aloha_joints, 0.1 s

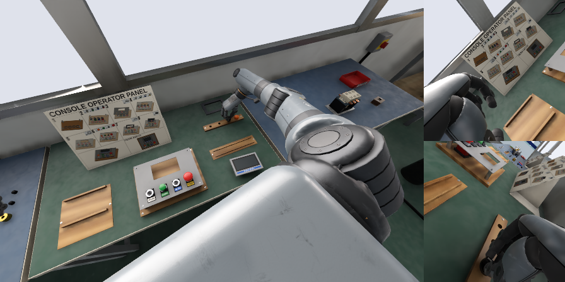R joints 42 47 -36 33 105 -78 -104, 557 -440 42, 0 1 -100, 19 98 1, 3, tips 17 37 122, 24 57 124, 6 54 124, -13 42 57. L joints 49 129 -72 138 109 -22 -9, 420 394 290, 0 0 -100, -91 42 0, 19, tips 18 -21 108, 26 -70 109, 6 -44 75, -13 -40 67. Torso joints 824. Base. Head -33 57. Camera 110 -37 715, 45 -29 -84, -54 -84 0
[0.861, 2.258, -1.262, 2.401, 1.896, -0.375, -0.161, 0.20, 0.018, -0.021, 0.108, 0.026, -0.070, 0.109, 0.006, -0.044, 0.075, -0.013, -0.040, 0.067, 0.729, 0.819, -0.633, 0.574, 1.825, -1.361, -1.821, 0.03, 0.017, 0.037, 0.122, 0.024, 0.057, 0.124, 0.006, 0.054, 0.124, -0.013, 0.042, 0.057, 0.824, 0.000, 0.000, 0.000, -0.570, 1.000]

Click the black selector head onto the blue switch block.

[0.862, 2.260, -1.263, 2.402, 1.900, -0.375, -0.165, 0.20, 0.018, -0.022, 0.108, 0.026, -0.070, 0.109, 0.006, -0.044, 0.074, -0.013, -0.040, 0.067, 0.625, 0.937, -0.639, 0.872, 1.864, -1.312, -1.671, 0.00, 0.020, 0.064, 0.109, 0.023, 0.041, 0.117, 0.006, 0.038, 0.115, -0.013, 0.041, 0.058, 0.824, 0.000, 0.000, 0.000, -0.569, 1.000]
